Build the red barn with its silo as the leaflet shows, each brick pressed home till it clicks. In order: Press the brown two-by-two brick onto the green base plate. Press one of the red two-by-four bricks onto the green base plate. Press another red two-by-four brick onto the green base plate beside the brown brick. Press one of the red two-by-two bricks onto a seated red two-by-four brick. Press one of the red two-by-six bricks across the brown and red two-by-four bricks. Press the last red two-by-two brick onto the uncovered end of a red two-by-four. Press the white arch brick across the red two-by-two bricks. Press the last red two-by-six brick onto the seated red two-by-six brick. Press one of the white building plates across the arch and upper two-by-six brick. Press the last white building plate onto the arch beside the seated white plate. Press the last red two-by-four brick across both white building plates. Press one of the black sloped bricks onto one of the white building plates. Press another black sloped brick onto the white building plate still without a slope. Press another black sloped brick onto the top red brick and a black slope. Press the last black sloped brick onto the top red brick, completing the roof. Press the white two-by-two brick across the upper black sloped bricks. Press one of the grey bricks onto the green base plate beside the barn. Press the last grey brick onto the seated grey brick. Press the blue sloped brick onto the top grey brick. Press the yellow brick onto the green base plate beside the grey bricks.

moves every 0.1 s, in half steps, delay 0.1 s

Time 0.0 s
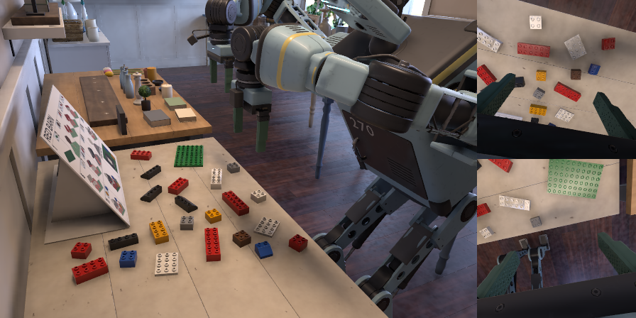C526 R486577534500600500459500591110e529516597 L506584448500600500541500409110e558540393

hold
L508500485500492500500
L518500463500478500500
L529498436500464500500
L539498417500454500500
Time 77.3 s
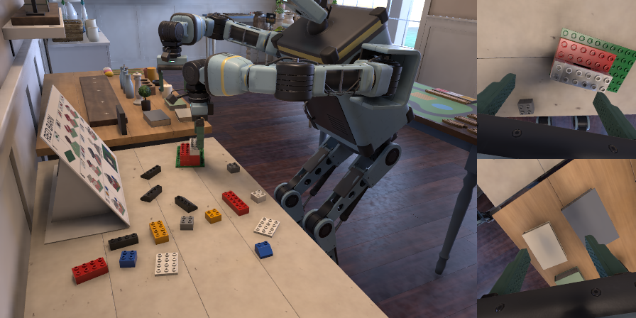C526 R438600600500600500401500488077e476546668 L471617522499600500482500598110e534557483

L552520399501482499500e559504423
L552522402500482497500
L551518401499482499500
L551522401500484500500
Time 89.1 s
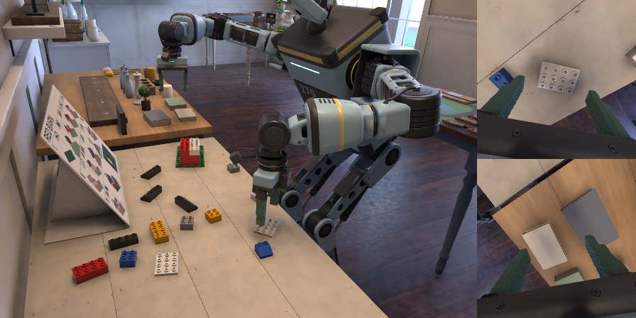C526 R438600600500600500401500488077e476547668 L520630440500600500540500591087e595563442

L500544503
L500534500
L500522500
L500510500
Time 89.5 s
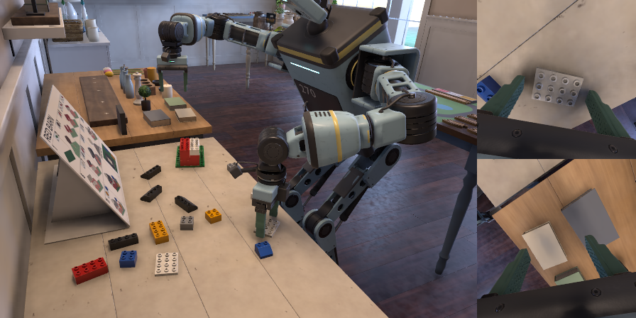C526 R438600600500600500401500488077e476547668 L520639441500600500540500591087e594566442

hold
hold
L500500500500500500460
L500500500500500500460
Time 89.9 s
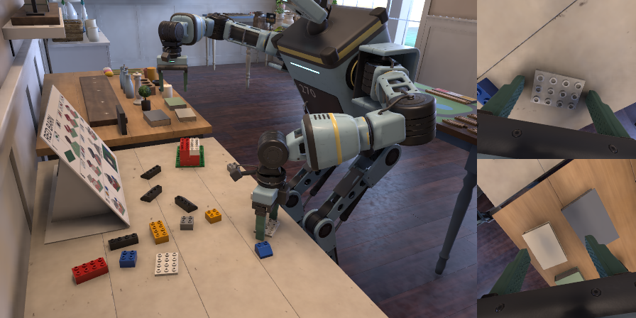C526 R438600600500600500401500488077e476547668 L520640441500600500540500591086e594567442

L500500500500500500460
L500500500500500500460
L500500500500500500490
L500500500500500500490
L500500500500500500490
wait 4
L494474508500504500500
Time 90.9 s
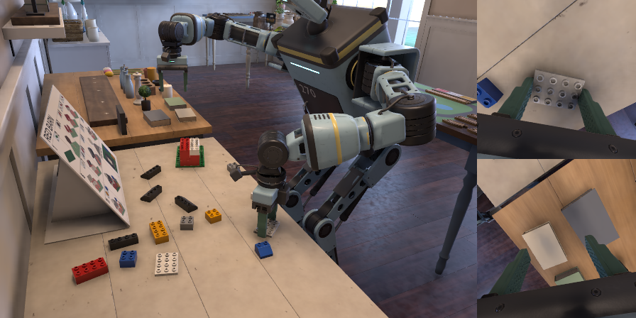C526 R438600600500600500401500488077e476547668 L520640441500600500540500591063e594567442

L486448520500508500500e490476501
L468444548500516500500
L449456575500524500500
L438472590500530500500
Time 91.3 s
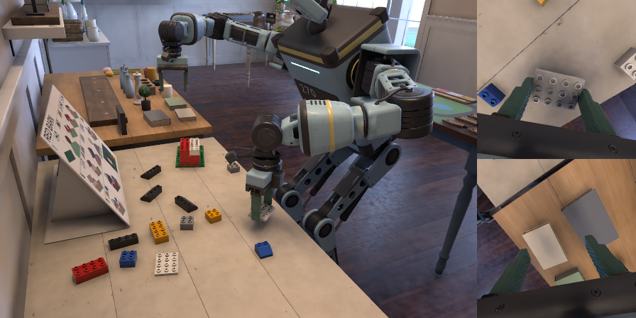C526 R439600600500600500401500488077e476546668 L515631448500600500548500588063e592563443

L437478594500532500500
L437482594501532499500e424488526
L437482594500532500500e420486531
L435482593500534500500e420490537
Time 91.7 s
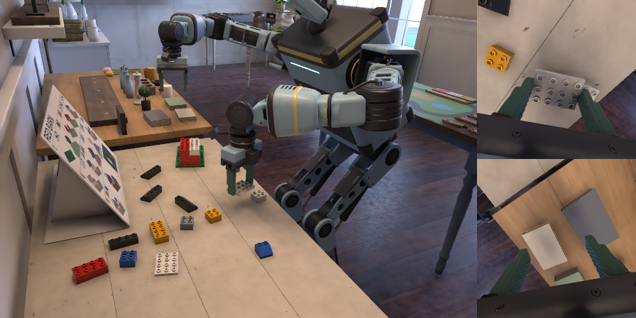C526 R438600600500600500401500488077e476546668 L501626468500600500568500574063e576561447

L437484594501532501500e420494542
L437484594501532501500
L437482594500532500500
L437484594500532500500
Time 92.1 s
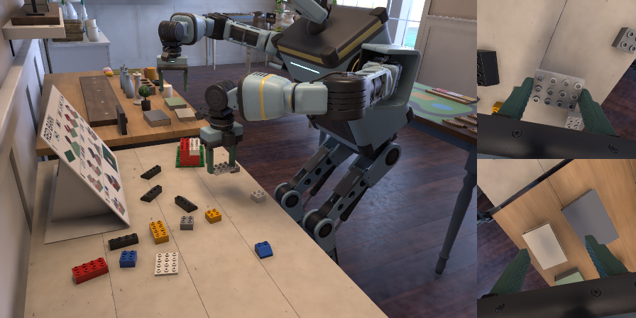C526 R438600600500600500401500488077e476546668 L487623488500600500584500555063e559559456

L437484594501532501500
L437482594501532501500
L438482593499532501500
L437486591499532501500
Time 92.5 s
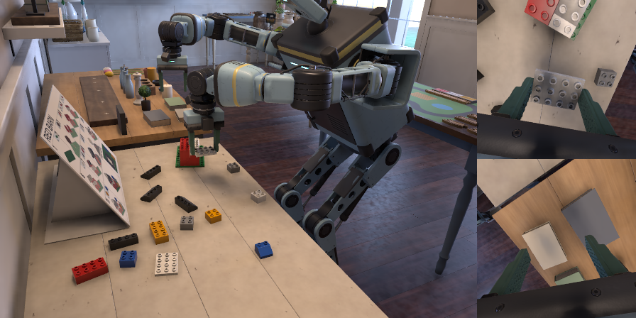C526 R438600600500600500401500488077e476546668 L474619508500600500594499533063e543559470

L440492586499530501500
L457510563500522500500
L475524538501514501500
L488520516
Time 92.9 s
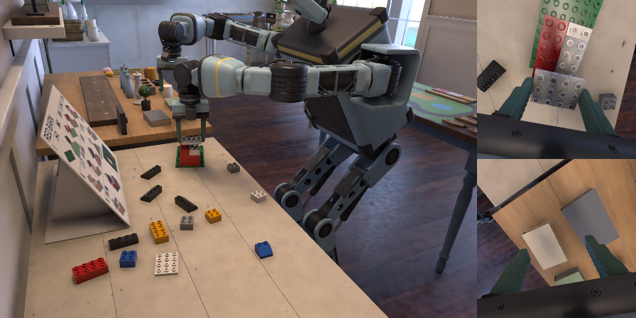C526 R438600600500600500401500488077e476546668 L463619524501600500599499515063e531560488

hold
hold
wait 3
L501500499
hold
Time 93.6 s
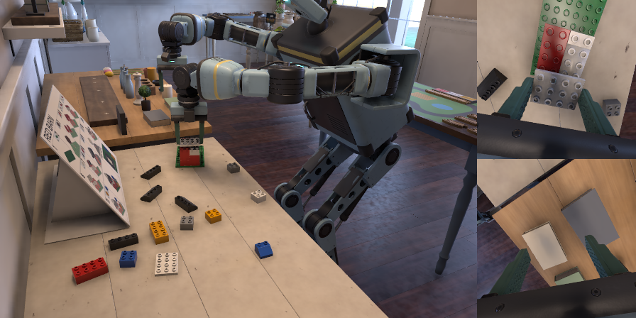C526 R438600600500600500401500488077e476546668 L462621525500600500599500513063e530561490

hold
hold
L498504504500502500500
L495508507500504500500
L497512505500504500500
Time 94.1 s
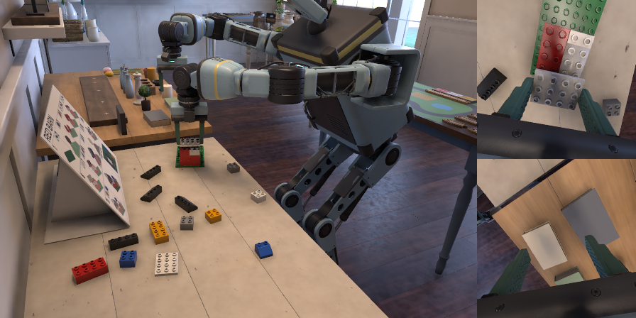C526 R438600600500600500401500488077e476546668 L462621525500600500599500513063e530561490

L499512501
L500512500
L500512500
L500510500
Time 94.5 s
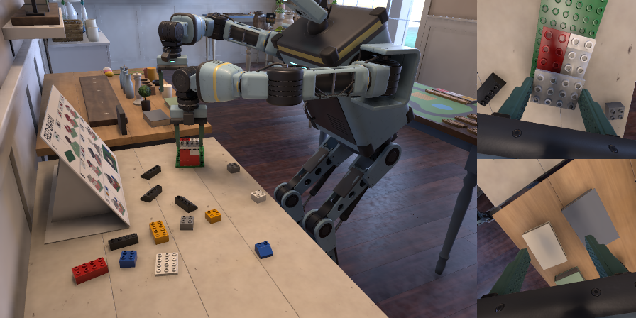C526 R438600600500600500401500488077e476546668 L461623526500600501599500511063e530563491

hold
hold
L500502500
L500496500
L500494500500498500500e500488500
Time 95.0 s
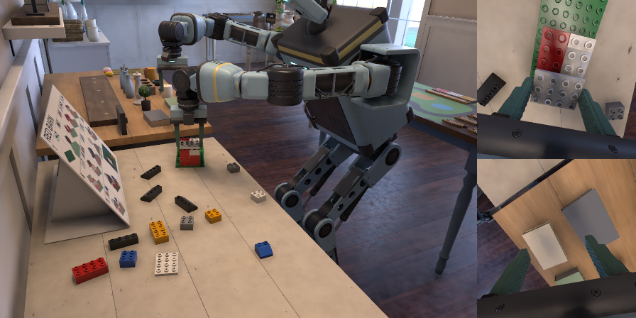C526 R438600600500600500401500488077e476546668 L461623526500600500599500511063e530563491

L501492499
L500496500
L499500501500502500500
L497504503
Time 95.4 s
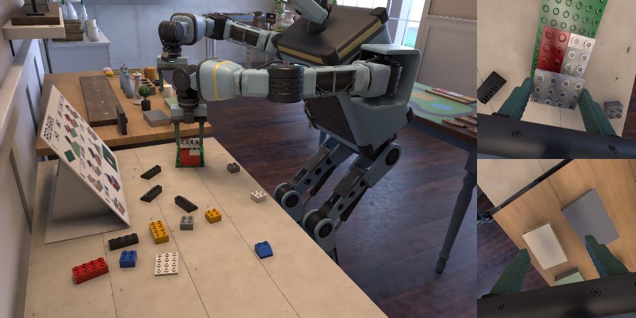C526 R439600600500600500401500488077e476547668 L461622526500600501599500512063e530561491

L499506501
L500510500
L500512500
L500510500
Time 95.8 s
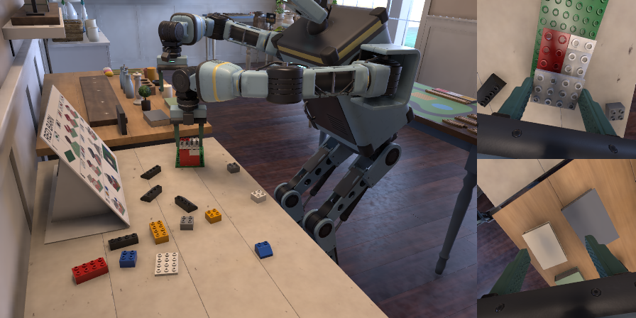C526 R438600600500600500401500488077e476546668 L461624526500600501599500511063e529562491

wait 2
L500522500
L500534500
L500538500
L500538500
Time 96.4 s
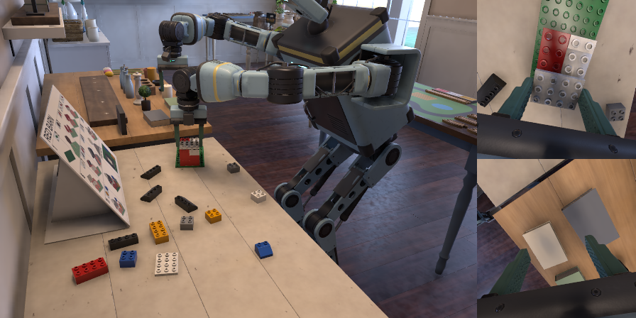C526 R439600600500600500401500488077e476546668 L461624526499600500599501511063e529562492

L500524500
L500514500
L500510500
hold
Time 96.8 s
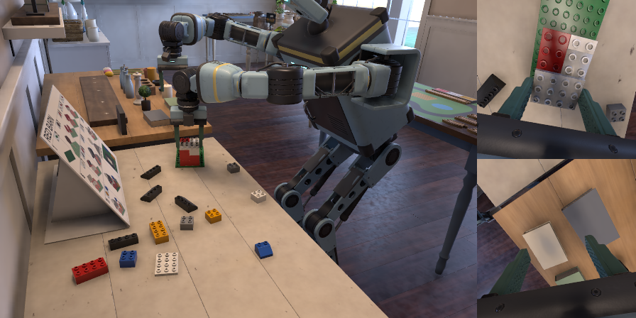C526 R439600600500600500401500488077e476547668 L461624526500600500599500511063e529563492

hold
L500510500500500500514
hold
hold
hold
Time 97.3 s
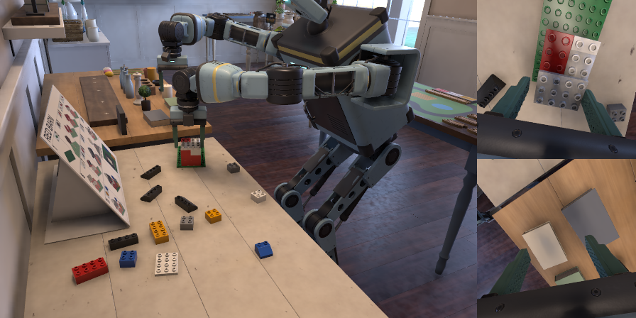C526 R439600600500600500401500488077e476546668 L461624526500600500599500511077e529563492

L501490499
L503458497500502500500
L512442486500506500500
L527444467500512500500
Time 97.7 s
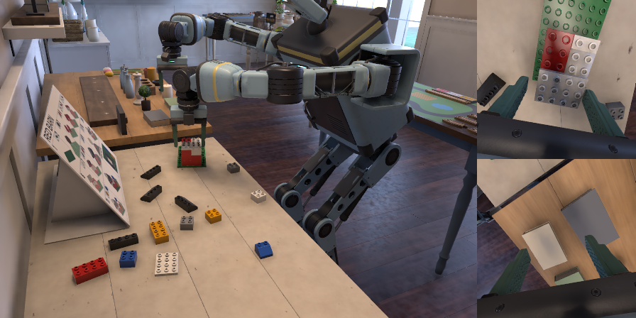C526 R438600600500600500401500488077e476546668 L462622526500600500599500511077e530561491

L543464446500520500500
L558490429500528500500
L565508423500532500509
L568514420500532497500
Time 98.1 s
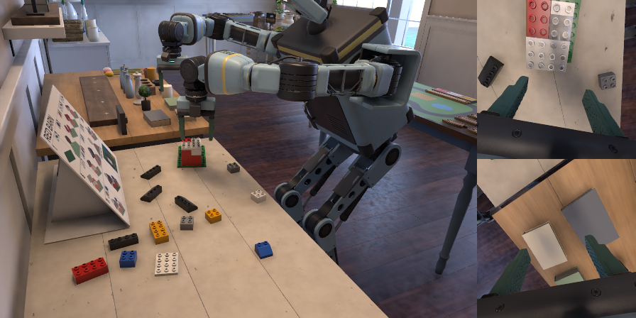C526 R438600600500600500401500488077e476546668 L470614516499600500600501496077e537557478

L567516419500532497500
L567516419500532500500
L567516419500532500500e577500436
L568516420499532499500
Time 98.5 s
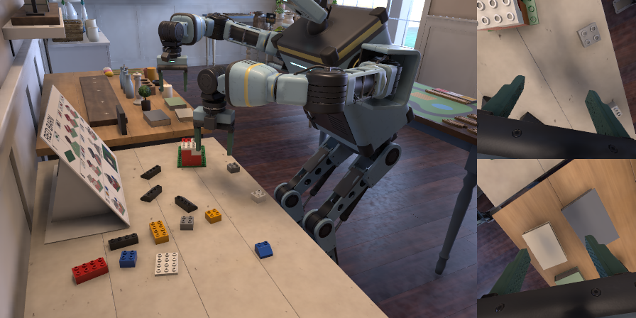C526 R438600600500600500401500488077e476547668 L485617498499600500596501472086e552558461

L567514421499532499500
L567516419499532499500
L567516419500532500500
L567516419501534499500
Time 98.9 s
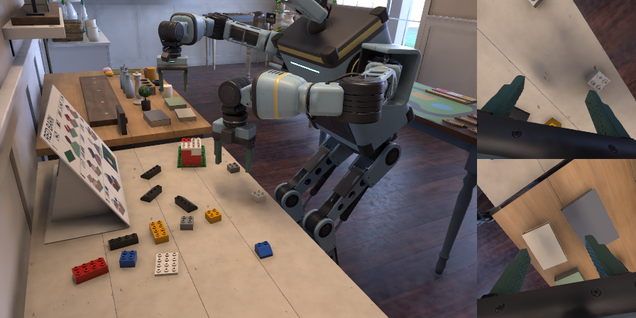C526 R438600600500600500401500488077e476546668 L499620481499600500587500450086e569559450

L565514420500534500500
L565514420499532499500
L568516420499532499500
L568516420500532500500e577502487
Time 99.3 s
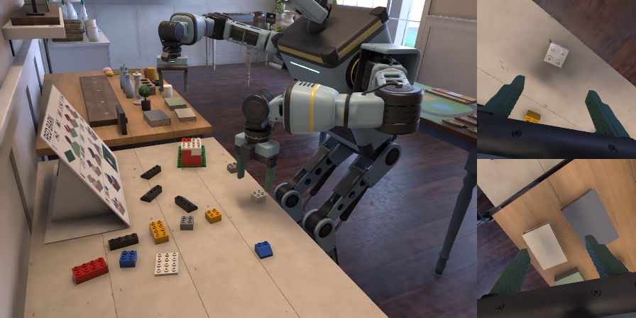C526 R438600600500600500401500488077e476546668 L514624464499600500572500430086e587562444

L565514420500532500500e576502491
L565514420500532500500e571504495
L559514428499528499500e558504499
L544510444499522499500
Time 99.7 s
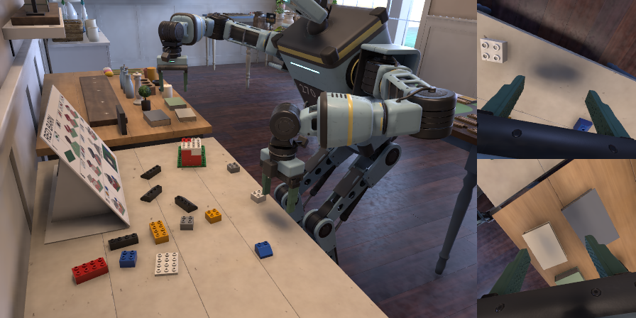C526 R438600600500600500401500488077e476547668 L528627447500600501553501415086e604563441

L527506467500514500500
L514504485500506500500
hold
hold
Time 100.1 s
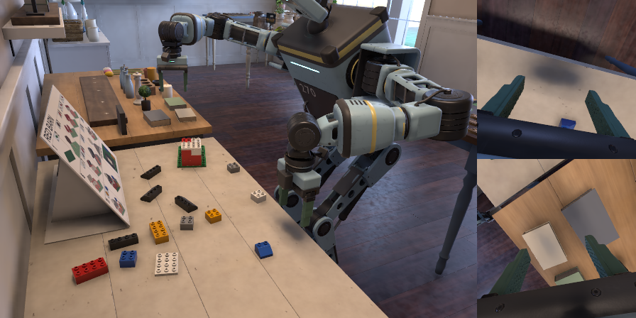C526 R438600600500600500401500488077e476546668 L535628439500600501543501410086e611563442

hold
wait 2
B503503497
B507508493
B513514488
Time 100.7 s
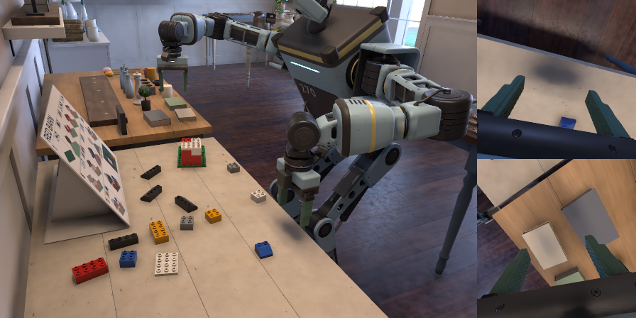C526 R438600600500600500401500489077e476546668 L534628438500600500543500410086e610563441

B518519483
B522523479
B526527475
B529531472
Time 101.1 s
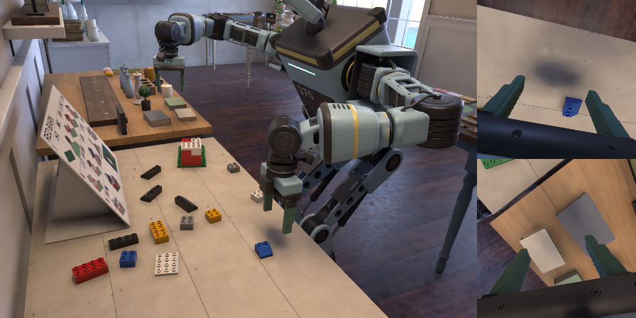C526 R435600597500600500400500494077e476546663 L522628431500600500538500407086e600563431

B531533470
B533535468
B534536467
B534535468
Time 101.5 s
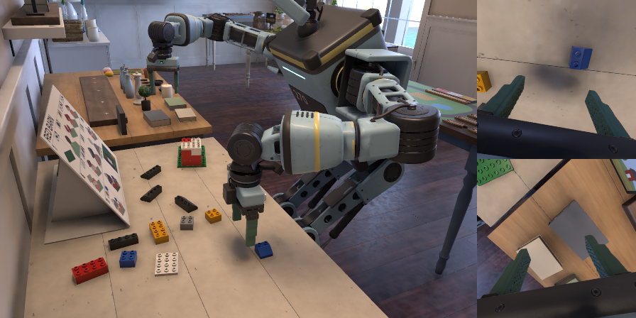C526 R430600593500600500400500504077e477546656 L501628419500600500529500404086e579563413

B532534469
B531532470
B528530473
B525527476
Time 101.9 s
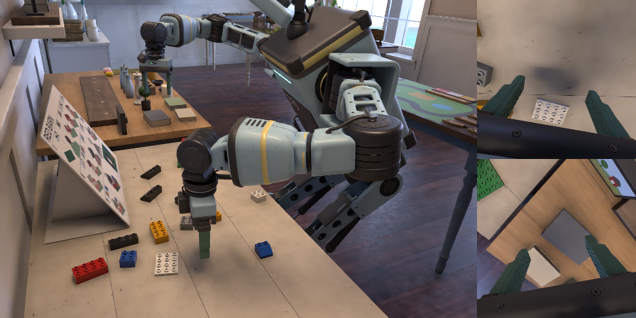C526 R424600590500600500401500513077e477546647 L479628410500600500520500402086e556563396

B521522480
B516517484
B511512489
B506507493
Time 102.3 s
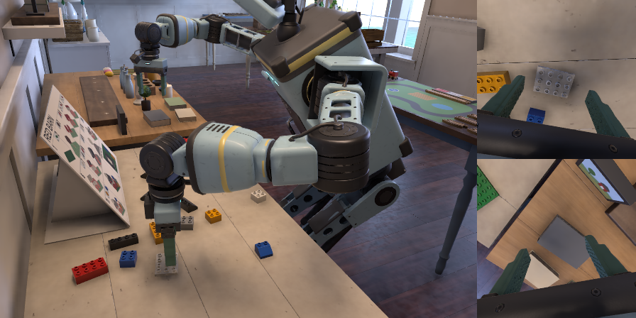C526 R420600588500600500402500518077e476546642 L465629405500600500515500401086e539563386

hold
hold
hold
hold
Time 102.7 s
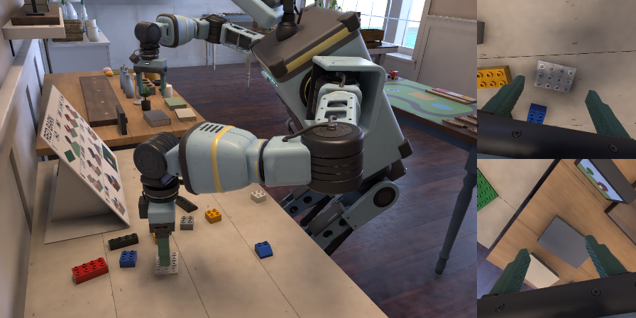C526 R420600588500600500402500519077e476546641 L463628405500600500514500401086e536563385

hold
hold
hold
L500520503
L498540504
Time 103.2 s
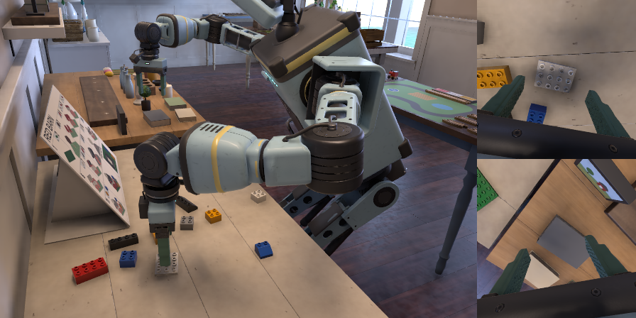C526 R420600588500600500402500519077e476546641 L463628405500600500514500401086e536563385

L498548504
L499544501
L499532501
L500520500
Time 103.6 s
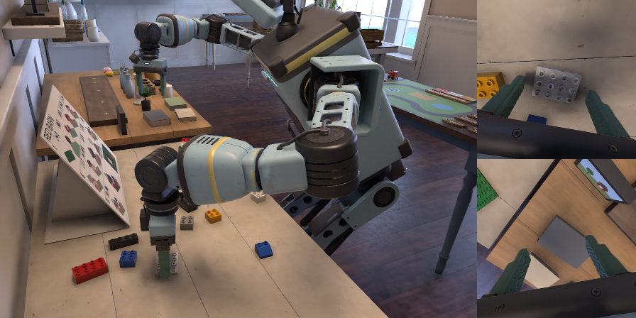C526 R420600588500600500402500519077e476546641 L463637406500600500514500401086e535566385

L500510500
L500504500
hold
L500500500500500500460
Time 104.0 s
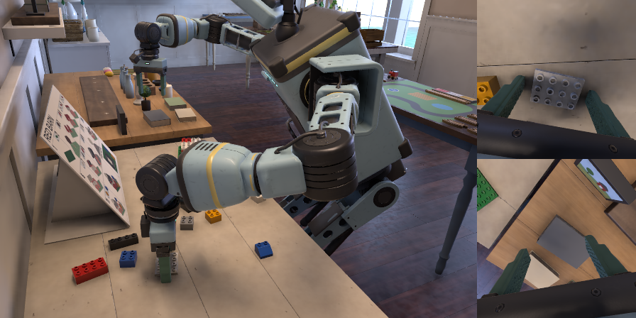C526 R420600588500600500402500519077e476546641 L463640406500600500514500401086e534567385

L500500500500500500460
L500500500500500500460
L500500500500500500460
L500500500500500500490
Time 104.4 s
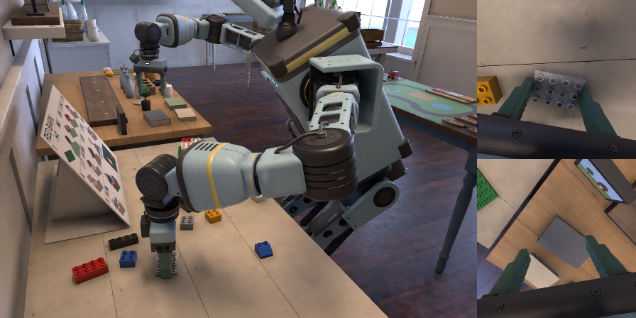C526 R420600588500600500402500519077e476546641 L463640406500600500514500401063e534567385

L500500500500500500490
L500500500500500500490
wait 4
L500474508500498500500
L499448523500492500500
L498446555500482500500
L500462586500474500500
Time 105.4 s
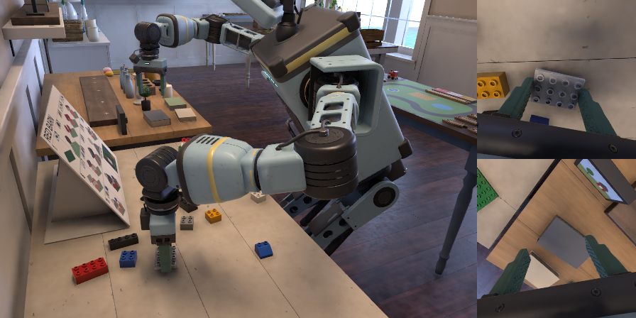C526 R420600588500600500402500519077e476546641 L463635408500600500516500401063e534565385

L499474603500468500500e457490515
L500482608501464499500e451488517
L498486612501464499500
L498488612501464499500
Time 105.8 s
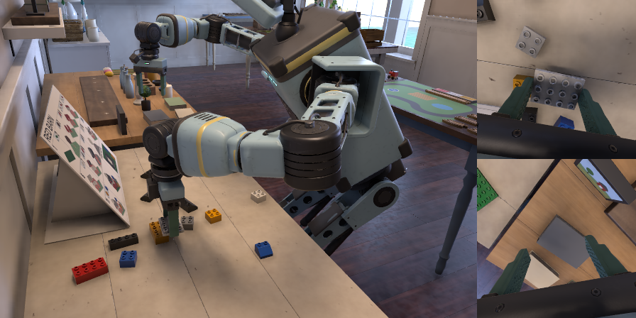C526 R420600588500600500402500519077e476546641 L462628428500600500538500408063e527563388

L498486609500464500500
L498486609500464500500
L498488609500464500500e430492544
L498488609501464499500e426488555
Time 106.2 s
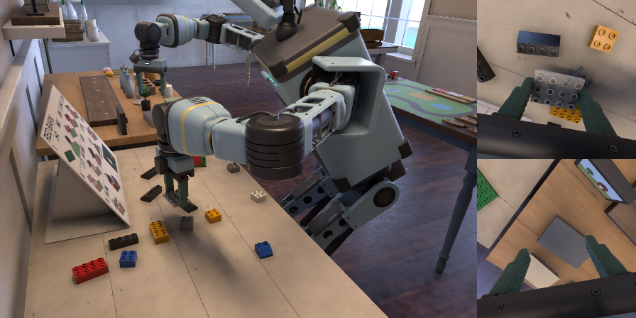C526 R420600588500600500402500519077e476546641 L462625452500600499561500421063e512563395

L498486612501464499500
L500486610500462500500
L498488609500462500500
L497486610501464501500e435492580
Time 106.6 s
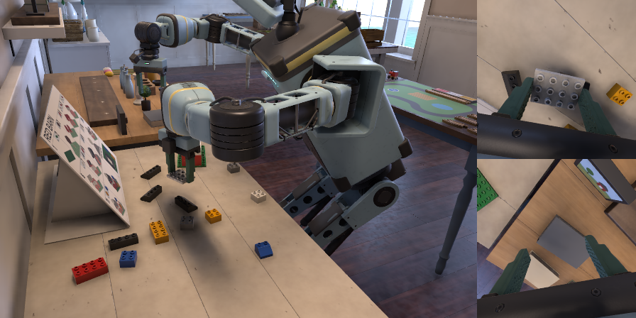C526 R420600588500600500402500519077e476546641 L461623475500600499580499440063e496561408

L500486610501464501500e440490583
L500486610500464500500e447492585
L498486609500464500500e452490594
L498488609500464500500
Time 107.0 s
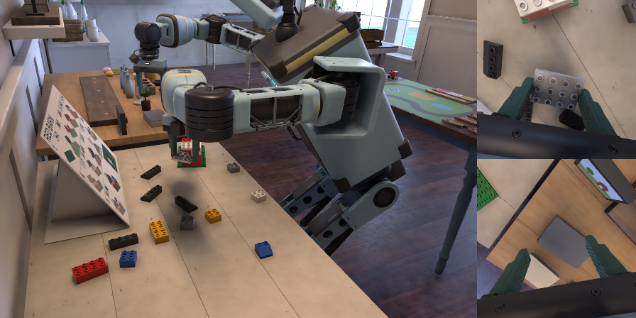C526 R420600588500600500402500519077e476546641 L461620499500600499593500463063e483560426

L498488609501464501500
L498486609501464501500
L498490606501466501500
L497496599500468500500
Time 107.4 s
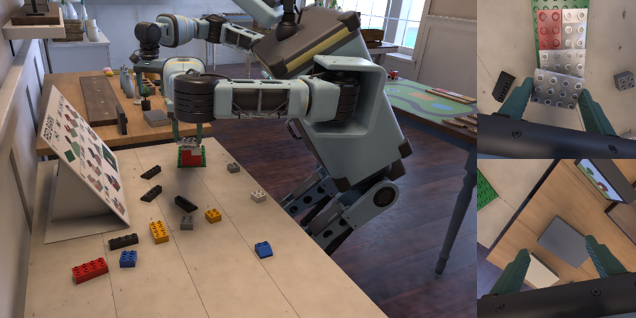C526 R420600588500600500402500519077e476546641 L460617523500600499599500490063e475559448

L499512574500476500500
L499524544501486501500
L499520517503494500500
hold
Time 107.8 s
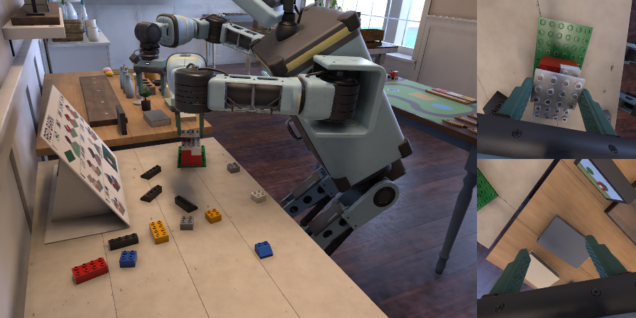C526 R420600588500600500402500519077e476546641 L460619539500600499600500508063e473560464

L500500500
hold
L500500500
hold
L500504497499498501500
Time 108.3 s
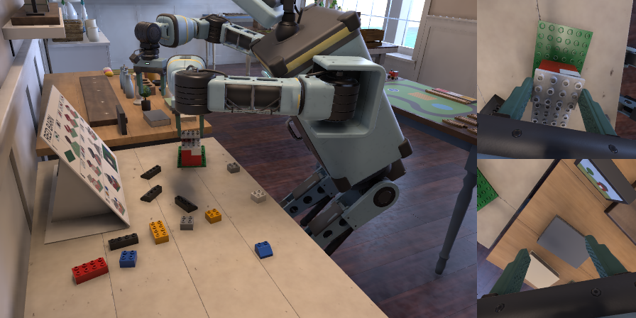C526 R420600588500600500402500519077e476546641 L460620540500600500600500508063e473561464

L503508495500494503500
L503512495501494501500
L502514496
L500512497
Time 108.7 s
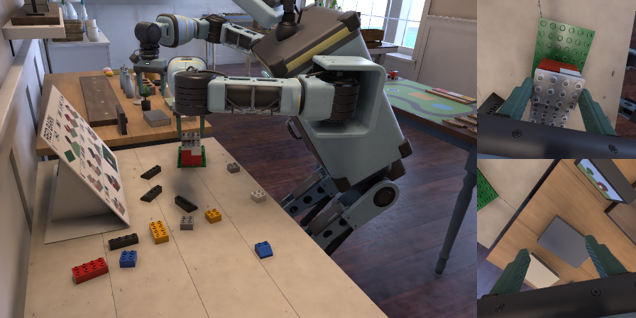C526 R420600588500600500402500519077e476546641 L461621539499600500599501511063e473561463

L500506497
hold
hold
L501504499
